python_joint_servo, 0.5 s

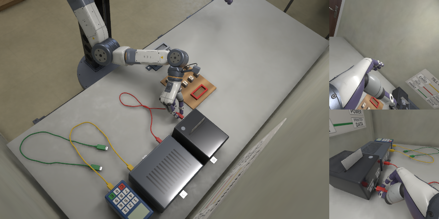R joints 41 6 -27 78 -26 -95 117, 708 -227 49, 60 0 -80, 0 -100 0, 2, tips 16 33 124, 16 57 126, 7 45 63, -10 43 56, -22 42 51. L joints 59 23 -36 131 14 -99 124, 559 67 378, 65 -69 -30, -72 -70 5, 96, tips 15 12 123, 21 -106 124, 4 -106 125, -13 -107 122, -28 -104 102. Torso joints 640. Camera 931 -726 978, -26 44 -86, 73 67 13
right.servo_j([0.710, 0.104, -0.464, 1.354, -0.451, -1.662, 2.038])
right.gripper.move(0.002)
right.move_thumb(0.016, 0.033, 0.124)
right.move_index(0.016, 0.057, 0.126)
right.move_middle(0.007, 0.045, 0.063)
right.move_ring(-0.010, 0.043, 0.056)
right.move_little(-0.022, 0.042, 0.051)
left.servo_j([1.024, 0.396, -0.628, 2.285, 0.252, -1.736, 2.161])
left.gripper.move(0.096)
left.move_thumb(0.015, 0.012, 0.123)
left.move_index(0.021, -0.106, 0.124)
left.move_middle(0.004, -0.106, 0.125)
left.move_ring(-0.013, -0.107, 0.122)
left.move_little(-0.028, -0.104, 0.102)
torso.move(0.640)

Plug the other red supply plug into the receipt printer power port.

right.servo_j([0.762, 0.074, -0.486, 1.254, -0.492, -1.688, 2.046])
right.gripper.move(0.000)
right.move_thumb(0.018, 0.041, 0.122)
right.move_index(0.017, 0.049, 0.123)
right.move_ring(-0.011, 0.043, 0.056)
left.servo_j([1.025, 0.395, -0.629, 2.286, 0.251, -1.738, 2.162])
